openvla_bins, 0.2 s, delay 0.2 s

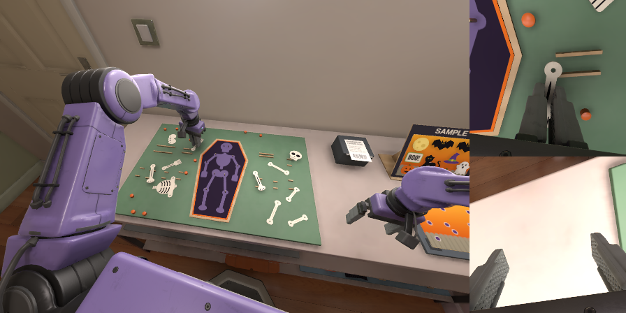R 390 194 503, 0 64 77, -96 -22 18, 94. L -173 -60 785, 0 64 77, -92 -31 25, 10. Base. Head 16 50. Camera 1409, 0 -64 -77

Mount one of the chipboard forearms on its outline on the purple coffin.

128 128 128 128 128 128 255 133 135 119 128 171 179 1 128 128 128 128 128
